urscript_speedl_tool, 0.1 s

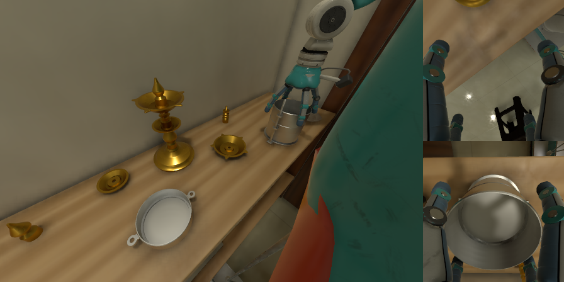R 249 216 400, 1 100 0, -100 1 7, 126, tips 0 -72 124, 73 0 123, 0 72 124, -73 0 123. L -386 156 -251, 1 100 0, 67 0 74, 126, tips 0 73 123, 73 0 123, 0 -73 123, -73 0 123. Base. Head -48 41. Camera 323, 0 66 75, 100 0 0

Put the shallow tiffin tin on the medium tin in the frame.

speedl(in_tool([-0.001, 0.003, -0.048, 0.00, 0.00, 0.00]), a=5) # right
rq_move(0) # right
set_thumb([0.000, 0.000, 0.000]) # right
set_index([0.000, 0.000, 0.000]) # right
set_middle([0.000, 0.000, 0.000]) # right
set_ring([0.000, 0.000, 0.000]) # right
speedl(in_tool([0.000, 0.000, 0.000, 0.00, 0.00, 0.00]), a=5) # left
rq_move(0) # left
set_thumb([0.000, 0.000, 0.000]) # left
set_index([0.000, 0.000, 0.000]) # left
set_middle([0.000, 0.000, 0.000]) # left
set_ring([0.000, 0.000, 0.000]) # left
set_base([0.000, 0.000, 0.00])
set_head([0.00, 0.00])
